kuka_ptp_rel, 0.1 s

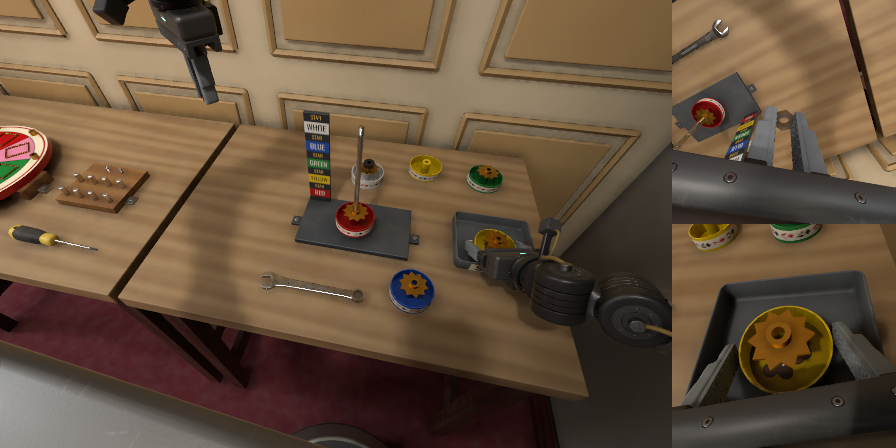R joints 58 48 -88 117 -11 -56 -89, 589 -205 22, 79 20 -57, 25 -97 0, 93. L joints 141 30 -137 90 -75 42 101, 538 344 317, 0 0 -100, 59 80 0, 16. Torso joints 696. Base. Head 15 50. Camera 124 20 567, 62 17 -77, 26 -97 0

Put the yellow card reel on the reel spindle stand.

R: PTP_REL {A1 0.67, A2 0.33, A3 0.49, A4 1.02, A5 -2.32, A6 -0.49, A7 1.94}
R: GRIP(103.3)
L: GRIP(0.0)
